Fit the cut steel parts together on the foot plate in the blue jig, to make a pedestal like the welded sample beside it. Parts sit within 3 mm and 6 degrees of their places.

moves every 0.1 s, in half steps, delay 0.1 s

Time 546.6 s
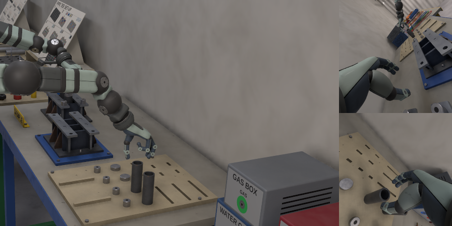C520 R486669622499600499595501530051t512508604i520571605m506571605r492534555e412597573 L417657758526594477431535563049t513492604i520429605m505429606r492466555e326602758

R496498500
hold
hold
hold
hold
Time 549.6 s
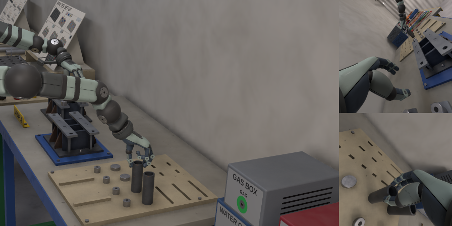C520 R485675622499600500595501530026t515521606i520561605m502559604r492534555e412599574 L417657758526594477431535563049t513492604i520429605m505429606r492466555e326602758

Rt499522495
Rt498522495
hold
R498494501
R497474502
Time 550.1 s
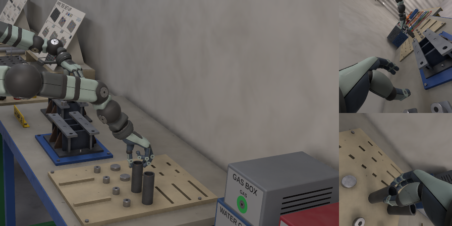C520 R485675622499600500595501530026t513521607i520560605m502559604r492534555e412599574 L417657758526594477431535563049t513492604i520429605m505429606r492466555e326602758

R493452507
R478432528499498498500e497482502
R458424550e499470513
R443430574500496500500e503460527
R432446590501494502500e508460540
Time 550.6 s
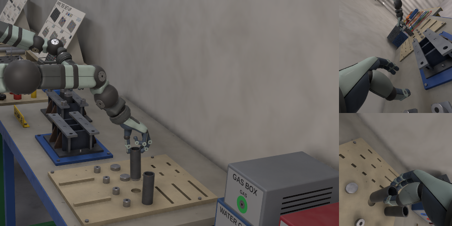C520 R482663628499600499595501531026t512521607i520560605m502559604r492534555e411595574 L417657757526594477431535563049t513492604i520429605m505429606r492466555e326602758

R425460599499494503500
R425468599498494501500
R425470599498494501500
R424472600499494503500
R423472603501494502500
